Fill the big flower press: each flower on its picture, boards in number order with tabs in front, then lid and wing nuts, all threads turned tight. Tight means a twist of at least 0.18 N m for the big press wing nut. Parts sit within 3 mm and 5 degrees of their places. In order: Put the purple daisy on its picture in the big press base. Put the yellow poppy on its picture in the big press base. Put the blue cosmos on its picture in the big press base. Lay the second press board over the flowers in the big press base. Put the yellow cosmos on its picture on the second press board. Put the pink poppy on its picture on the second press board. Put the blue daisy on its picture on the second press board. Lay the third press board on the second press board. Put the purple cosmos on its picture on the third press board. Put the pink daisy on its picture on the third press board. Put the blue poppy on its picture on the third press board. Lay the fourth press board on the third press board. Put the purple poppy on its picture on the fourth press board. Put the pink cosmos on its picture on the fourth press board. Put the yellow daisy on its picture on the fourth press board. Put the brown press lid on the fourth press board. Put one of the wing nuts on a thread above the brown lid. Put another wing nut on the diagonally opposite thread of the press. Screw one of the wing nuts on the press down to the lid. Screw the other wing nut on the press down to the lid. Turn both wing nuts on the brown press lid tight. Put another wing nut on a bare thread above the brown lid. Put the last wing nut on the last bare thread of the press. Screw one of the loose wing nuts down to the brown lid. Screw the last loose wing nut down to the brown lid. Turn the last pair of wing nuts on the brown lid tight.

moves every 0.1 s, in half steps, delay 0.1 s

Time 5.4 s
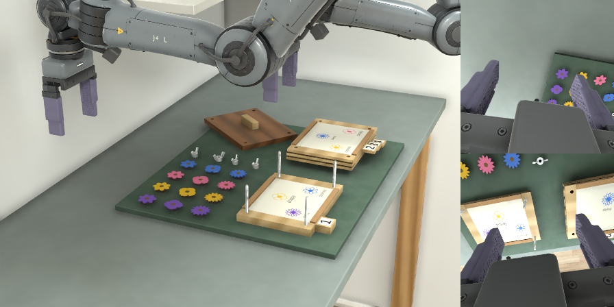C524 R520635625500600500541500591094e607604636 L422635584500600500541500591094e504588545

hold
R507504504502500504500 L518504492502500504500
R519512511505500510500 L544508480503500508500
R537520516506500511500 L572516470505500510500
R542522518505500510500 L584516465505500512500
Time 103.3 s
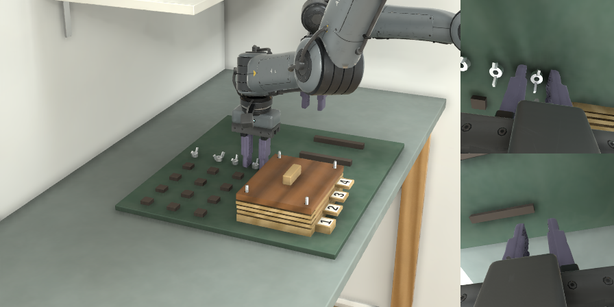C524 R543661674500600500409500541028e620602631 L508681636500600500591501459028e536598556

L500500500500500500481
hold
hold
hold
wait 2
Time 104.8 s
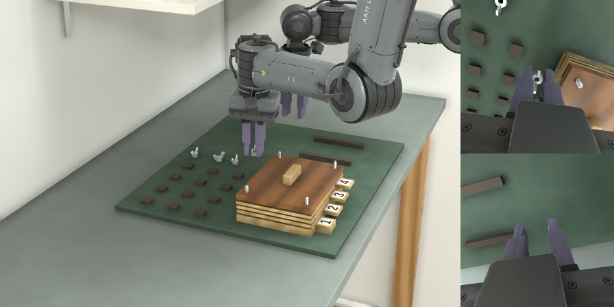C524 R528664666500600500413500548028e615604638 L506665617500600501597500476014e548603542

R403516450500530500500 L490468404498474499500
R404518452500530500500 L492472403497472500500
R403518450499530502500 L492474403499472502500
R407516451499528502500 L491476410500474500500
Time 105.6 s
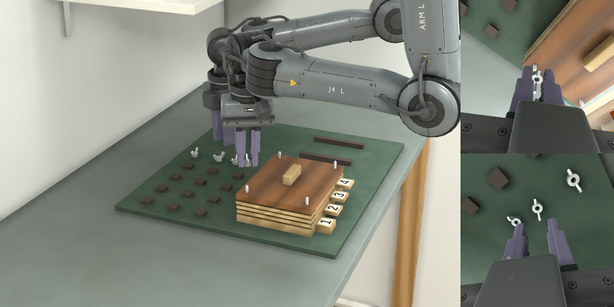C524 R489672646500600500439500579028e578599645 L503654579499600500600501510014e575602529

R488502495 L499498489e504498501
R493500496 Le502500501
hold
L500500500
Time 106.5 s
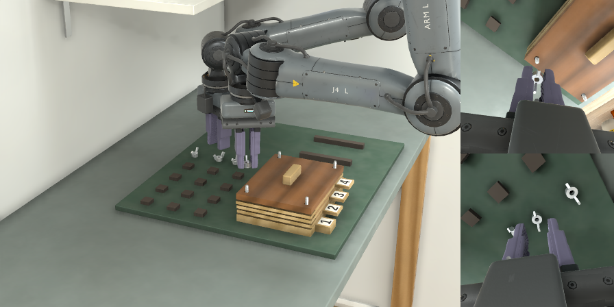C524 R488675646500600500437500578028e575598645 L503653578499600500600501510014e576602529

R500532500500494500500
R501520498
R500510500
hold
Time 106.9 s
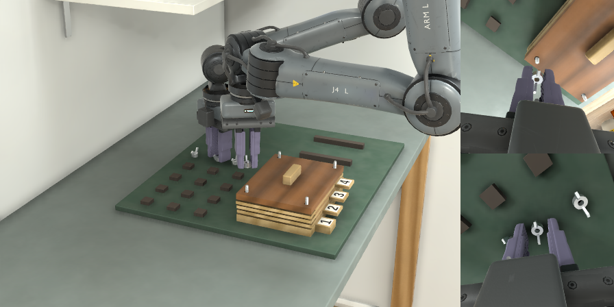C524 R488681646500600500434500575028e574597646 L503653578499600500600501510014e576602529

hold
R500500500500500500481
hold
hold
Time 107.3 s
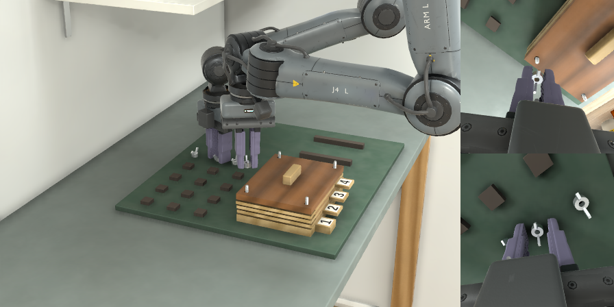C524 R488681646500600500434500575028e574597646 L503654578499600500600501510014e576602529

hold
hold
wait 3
R509470492
R524442481500498500500
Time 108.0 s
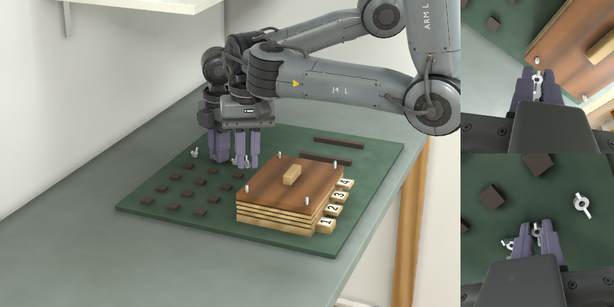C524 R488681645500600500434500575014e576598645 L503653578499600500600501510014e576602529

R550442467500492500500
R569452454501484498500
R580458447501482498500
R580462445498482499500
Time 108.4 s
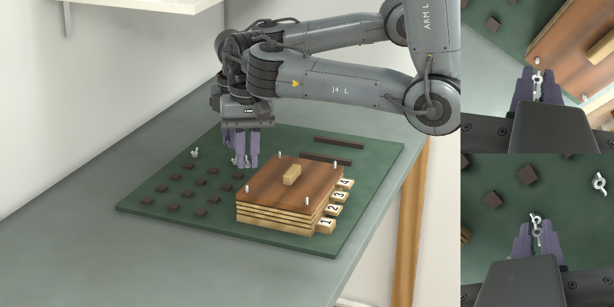C524 R500668637499600501428499570014e592603643 L503654578500600500600500510014e576602529

R582466444498480499500
R584468443500480497500
R584472443501480498500
R582476442500480500500
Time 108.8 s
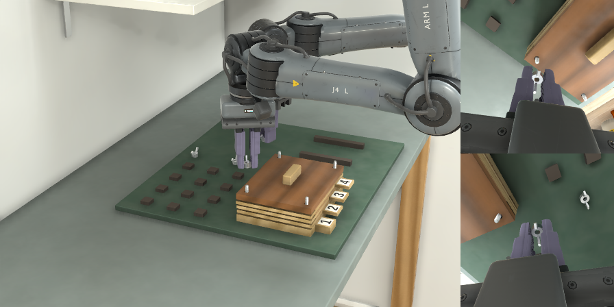C524 R515661627500600500420500560014e605604641 L503654578500600500600500510014e576602529

R584480443498482499500
R584482443498482499500
R580484445500482500500
R572486451500484500500
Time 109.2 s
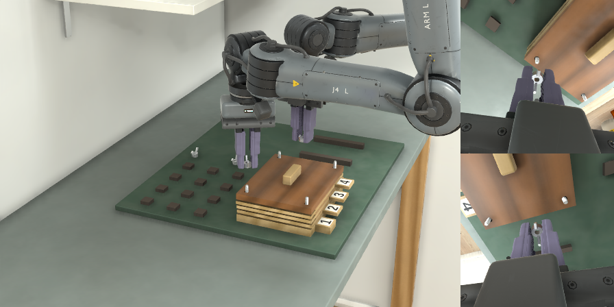C524 R534656614499600500412499548014e619604644 L503654578499600500600501510014e576602529

R551490465498490499500
R532494478
R517496486
R509498492
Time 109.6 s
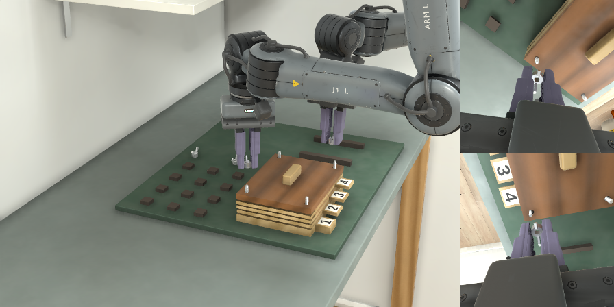C524 R547654605500600500409500541014e626602648 L503654578499600500600501510014e576602529

R504498495
hold
hold
R499518502 L500518500
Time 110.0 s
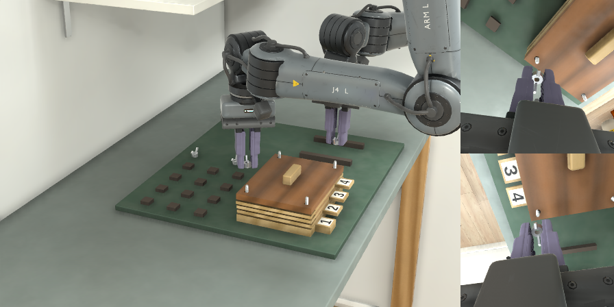C524 R548653604500600500409500541014e626602649 L503654578499600500600501510014e576602529

R500536503 L500534500
R500538503 L498536499
R502532501 L498532499501500498500
R500522500 L500522500
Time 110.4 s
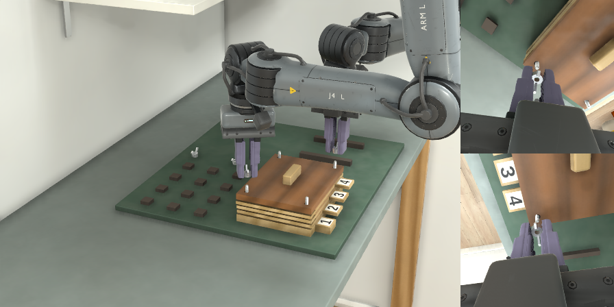C524 R547660605500600500409500541014e625602651 L503660578500600500600500510014e573603525

R500512500 L502512501
L500504500
hold
hold
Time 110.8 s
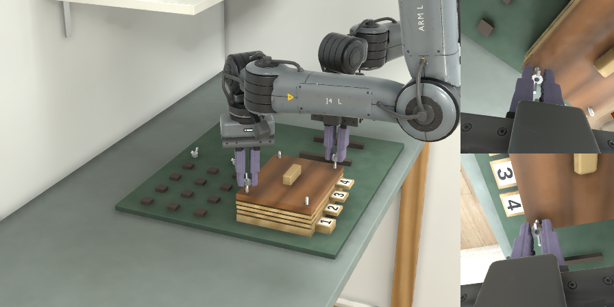C524 R548662605500600500409500541014e625602651 L503663578500600500600500510014e572603524

R500502500
R500504500 L500504500
R500508500 L500508500
R500510500 L500510500
R500510500 L500510500
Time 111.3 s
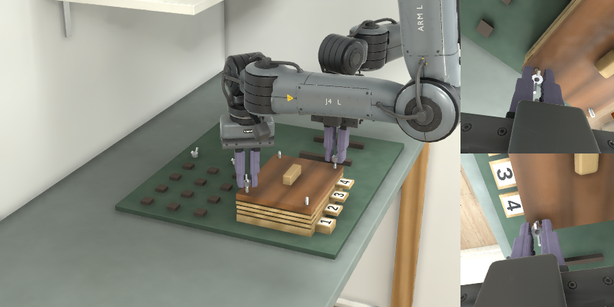C524 R548664605500600500409500541014e625602651 L503664578500600500600500510014e571603524

R500510500 L500510500
R500508500 L500508500
R500504500 L500506500
L500502500
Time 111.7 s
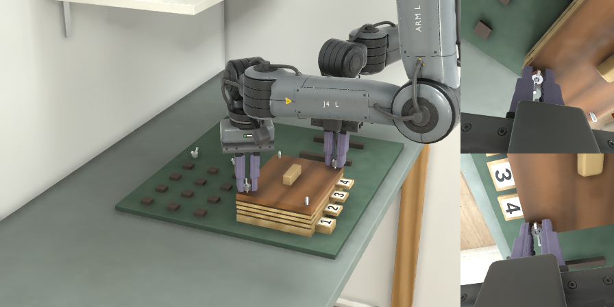C524 R548666605500600500409500541014e624602652 L503666578500600500600500510014e570603522

hold
hold
R500500500501550498500 L500500500500548500500
R500500500501598498500 L500500500500598500500
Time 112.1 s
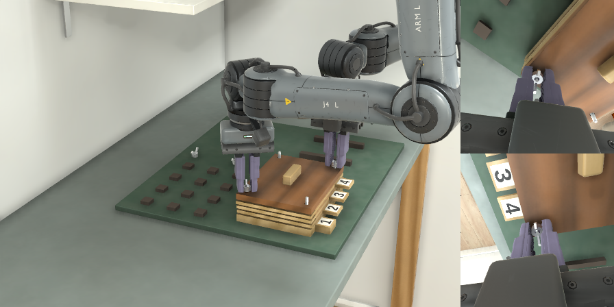C524 R548666605500600500416500555014e624602652 L503666578500600500600500495014e570603523

R500500500500614500500 L500500500500614500500
R499500502500608500518 L500500500500608500518
R499500502500566500500 L500500500500566500500
L500500500499522502500
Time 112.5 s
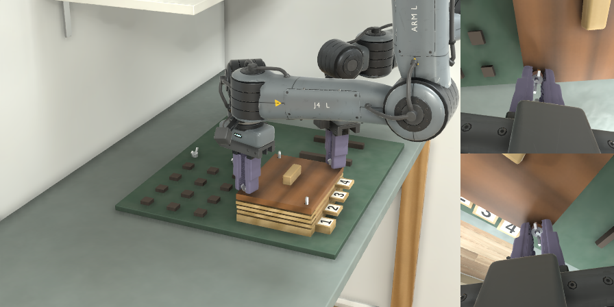C524 R548666604501600500471500596014e623602653 L503666578500600500573500432014e568603526

hold
R501500498500500500500
hold
hold
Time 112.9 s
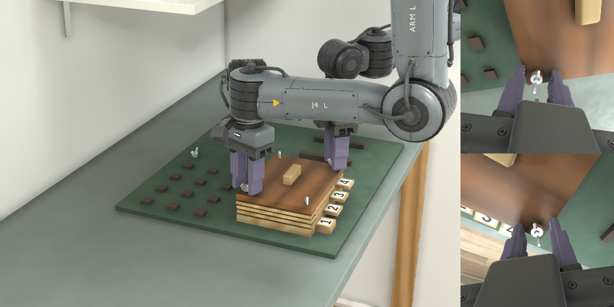C524 R548666605500600500475500597032e623602653 L503666578500600500570500429032e567604526

hold
R493500499 L494490500
R490502496 L486484498
R491512498 L469488489500496500500
R497522497 L460496482500492500500
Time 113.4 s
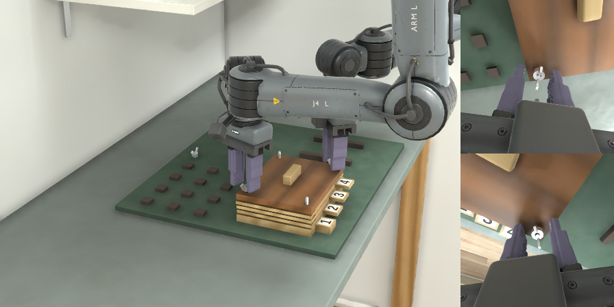C524 R546666604500600500475500597032e622602652 L501664578500600500570500429032e568604529

R498516499 L466500494500492500500
L474500512500492500500
L483500525500492500500
L491498532500492500500
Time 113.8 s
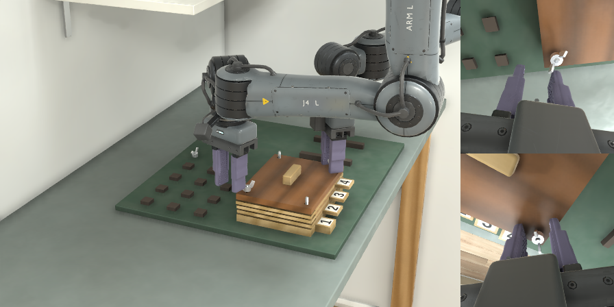C524 R546667604500600500475500597032e622602652 L494664577500600500575500433032e564604532

L507498532500492500500
L521498534502490501500
L534500534502490501500
L539500526500492500500
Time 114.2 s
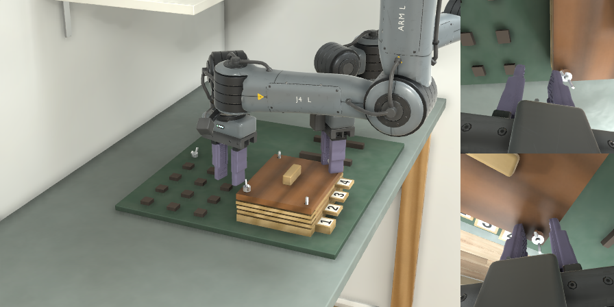C524 R546667604500600500475500597032e622603652 L496664585500600500579500439032e562604532

L533500505500492500500
L526500485500492500500
L519500472500492500500
L512502465498492499500
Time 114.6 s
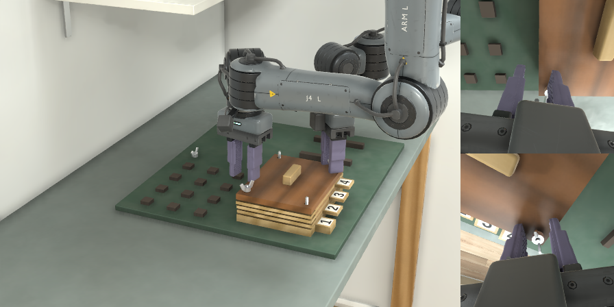C524 R546667604500600500475500597032e622603652 L503663586499600500583501444032e566604528

L496502462498490499500
L480500459500490500500
L469500457500492500500
L462500462500492500500
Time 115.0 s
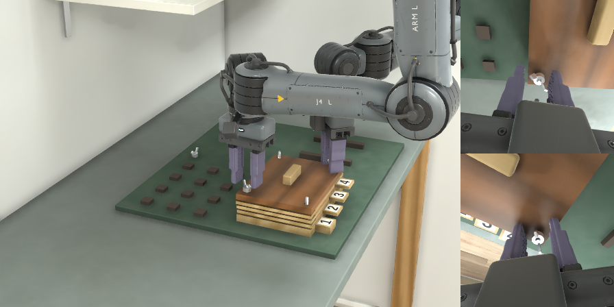C524 R546667604500600500475500597032e622603652 L501664577500600500587500450032e569603528

L464498487500492500500
L468498507500492500500
L476498519500492500500
L484498528499492502500
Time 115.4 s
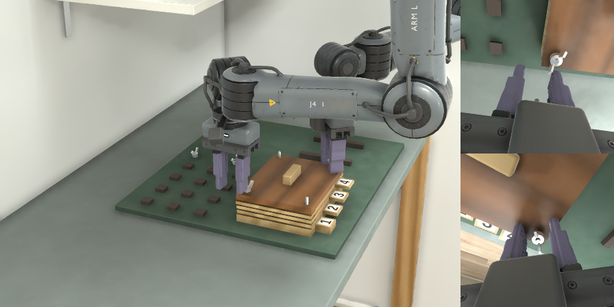C524 R546667604500600500475500597032e622603652 L495664575501600500589500455032e566604531

L498500536499492502500
L513500537500490500500
L524500539503490500500
L530500536500492500500
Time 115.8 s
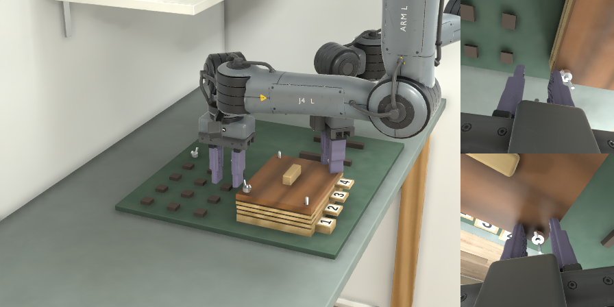C524 R546667604500600500475500597032e622603652 L495664583500600500592500462032e562604531

L531500513500492500500
L528500492500492500500
L525502477500492500500
L518502470500492500500
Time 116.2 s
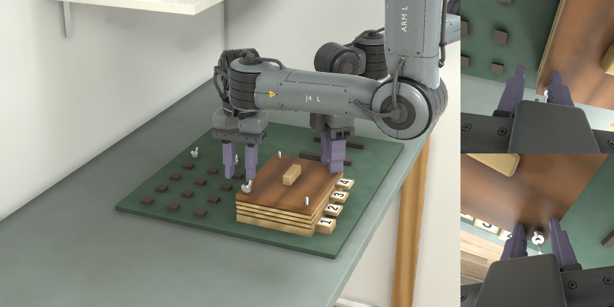C524 R546667604500600500475500597032e622603652 L501664585500600500595500468032e566604527

L506500463500490500500
L493500457500490500500
R503514500 L481500452498492499500
L473500455498492499500
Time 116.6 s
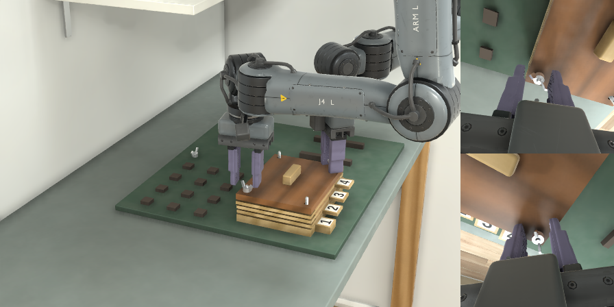C524 R546667604500600500475500597032e622603652 L501664577500600500597500474032e570603526

L470500477500492500500
L469500497500492500500
L471500512500492500500
L476498524499492502500
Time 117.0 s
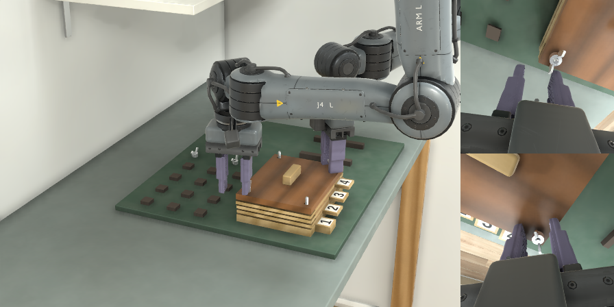C524 R546667604500600500475500597032e622603652 L496664573501600500598499480033e569603528

L490498533499492502500
L503500539502492501500
L513500546502492501500
L519500543500490500500
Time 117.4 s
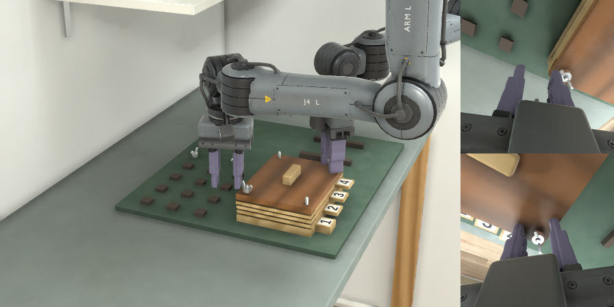C524 R546667604500600500475500597032e622603652 L493664580500600500599500486032e564604529

L524500521500490500500
L528500501500492500500
L530500486501492498500
L528502477501492498500
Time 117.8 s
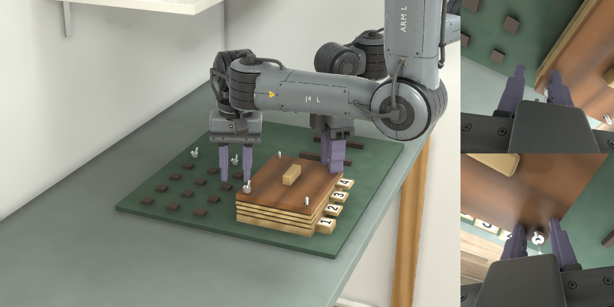C524 R546667604500600500475500597032e622603652 L498664585499600500600500493032e564604527

L517502465500492500500
L503502457500492500500
L499500470
L500500487498498499500
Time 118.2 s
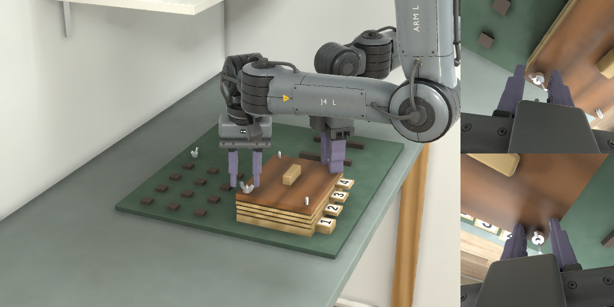C524 R546667604500600500475500597032e622603652 L502664578500600501600500499032e570603524

hold
hold
L493500478500496500500
L484500457500494500500
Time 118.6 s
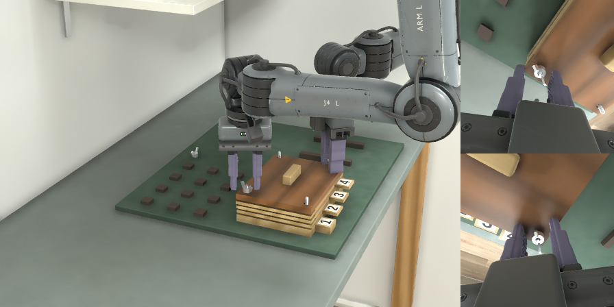C524 R546667604500600500475500597032e622603652 L502664577500600500600500500032e571603524

L478500468500492500500
L471500491499492502500
L468500507499492502500
L470500516500490500500
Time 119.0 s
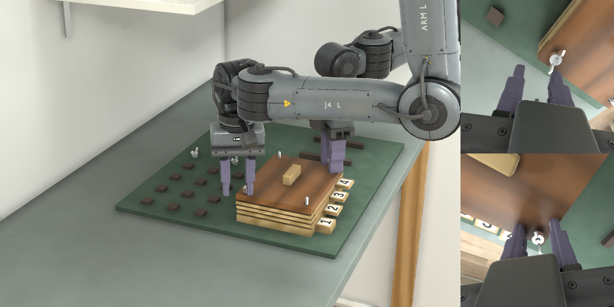C524 R546667604500600500475500597032e622603652 L498664571500600500600500505033e572603526

L481500528500490500500
L493498539499492502500
L499498547502492501500
L508500546502492501500
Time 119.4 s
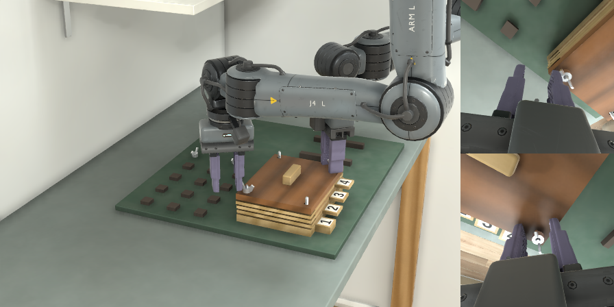C524 R546667604500600500475500597032e622603652 L493664578500600500599500513032e565604528

L519502530500492500500
L528502508500492500500
L532500493500492500500
L533500483500492500500
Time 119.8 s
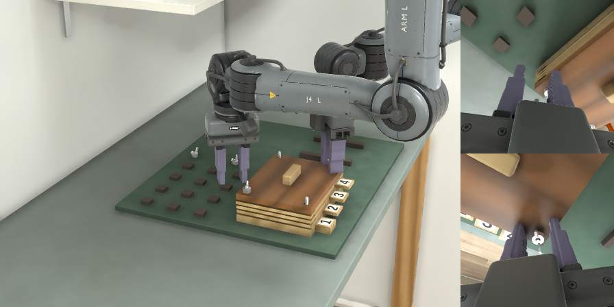C524 R546667604500600500475500597032e622603652 L496664584500600500598500518031e564604527

L526502470501490498500
R503510500 L516502461501492498500
R513492498 L511506478498496499500
R525474498500498500500 L506512500
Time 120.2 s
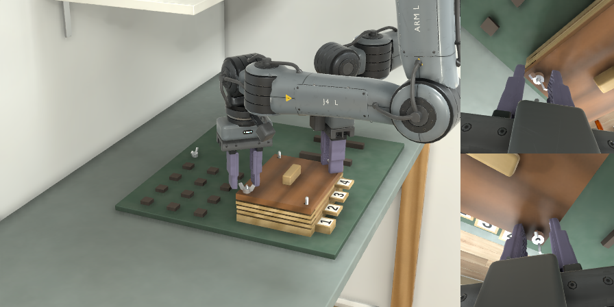C524 R546667604500600500475500597032e622603653 L502664577500600500597500525032e571603522

R538476499500496500500 L502518510
R545492497500494500500 L499524504
R534500485500492500500 L501518498
R515500476500492500500
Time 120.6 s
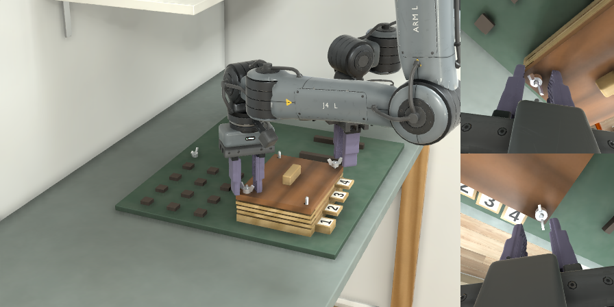C524 R554663603500600500472500596032e626601657 L502667579500600500597500525032e569603521

R499500470500490500500
R492500467500490500500
R478500473500492500500
R463500481498492499500
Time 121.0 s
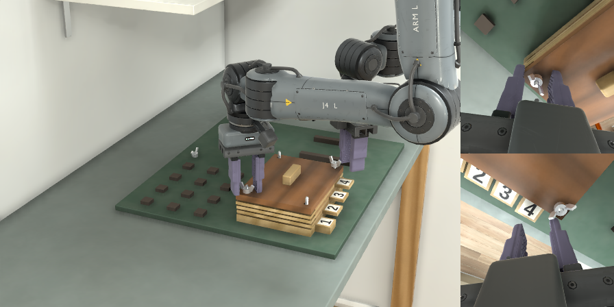C524 R554664597500600501465499594032e621602656 L502667579500600500597500525033e569603521

R455500488498490499500
R453498496499492502500
R467500511499492502500
R483500525500492500500
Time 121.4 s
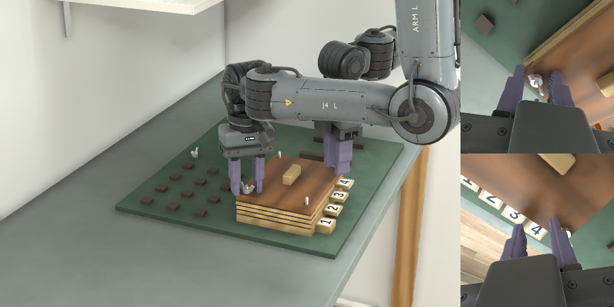C524 R545663595500600500459500591032e617604650 L502667579500600500597500525033e569603521

R498500533500492500500
R507500535502492501500
R524500531502490501500
R536500526500490500500
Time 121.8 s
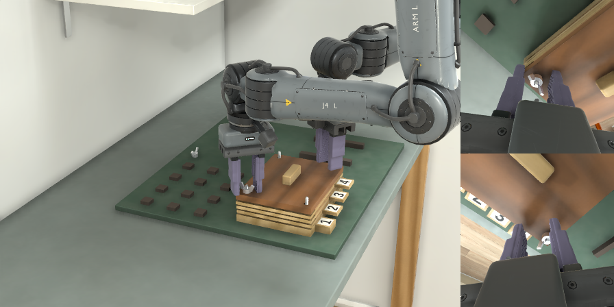C524 R545663601500600500453500588032e621603652 L502667579500600500597500525032e569603521

R550502522501492498500
R552502513501492498500
R538500496500492500500
R523500480500492500500
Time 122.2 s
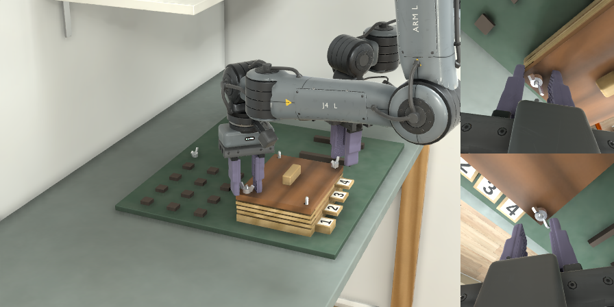C524 R554664605500600500447500585032e628600658 L502667579500600500597500525032e569603521

R509500471500492500500
R500500466498492499500
R483500467498492499500
R470500471500490500500
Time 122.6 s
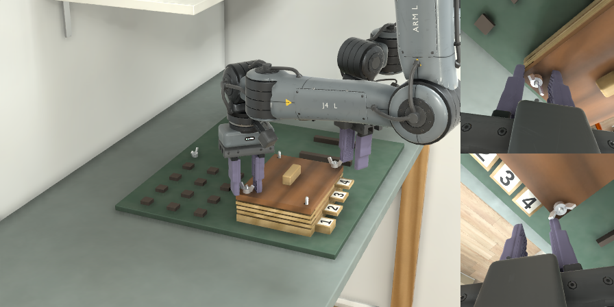C524 R556664600500600500443500582032e625601658 L502667579500600500597500525032e569603521

R460500476500490500500
R456500483500492500500
R466500502500492500500
R479500521500492500500
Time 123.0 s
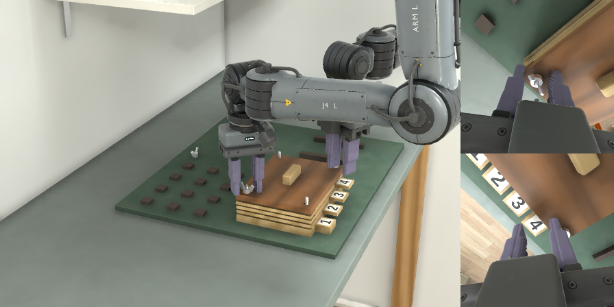C524 R548664595500600500437500578032e618603651 L502667579500600500597500525032e569603521

R491500532500492500500
R498500536499490502500
R514502536500490500500
R526500531500492500500
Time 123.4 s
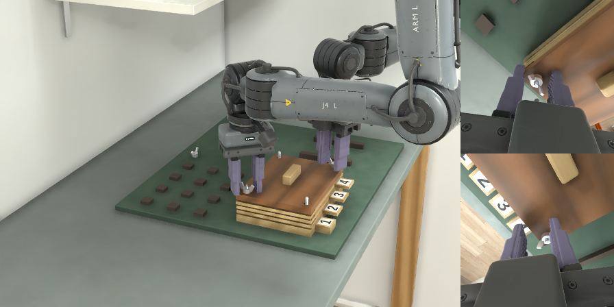C524 R545664601500600500431500573032e622603651 L502667579500600500597500525032e569603521

R521500521
hold
hold
R521502513502496501500 L501512498
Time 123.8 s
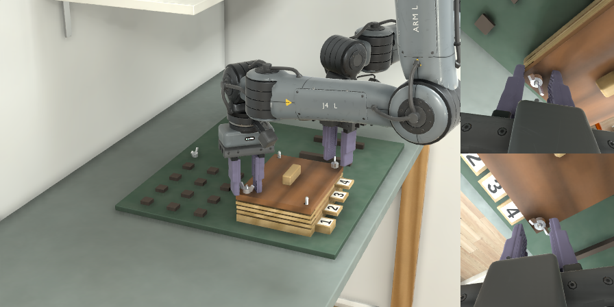C524 R549664604500600500430500571032e625602653 L502667579500600500597500525032e569603521

R541502520500492500500
R540500506501492498500
R526500485500492500500
R515500476500492500500
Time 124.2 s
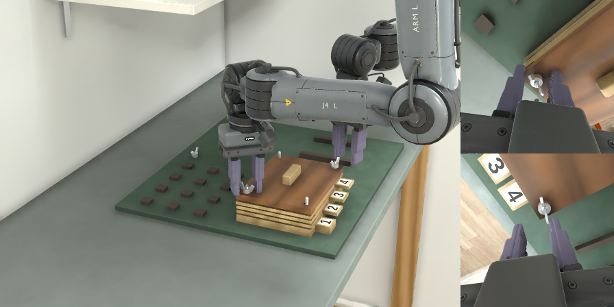C524 R555664606500600500426500567033e629600658 L502667579500600500597500525032e569603521

R510500467498490499500
R493500465500490500500
R478500465500492500500
R466500466498492499500
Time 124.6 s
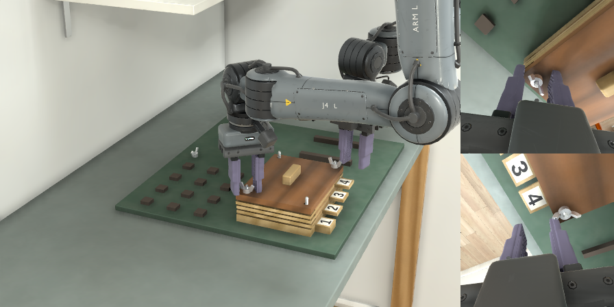C524 R555664600500600501422499562032e624602656 L502667579500600500597500525032e569603521

R462500470498492499500
R468500494500492500500
R474500515500492500500
R481500528500492500500
